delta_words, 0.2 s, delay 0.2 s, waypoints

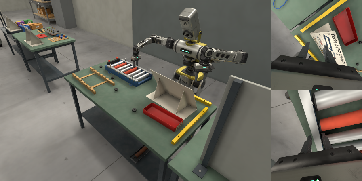R -3 864 1753, -3 100 3, -72 0 -69, 34. L 455 618 1031, 0 100 0, -100 0 1, 47. Base. Camera 937, 0 57 82, 100 0 0

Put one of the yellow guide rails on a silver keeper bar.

R up 30 near 10 tipaway 0 L right 0 B500500500
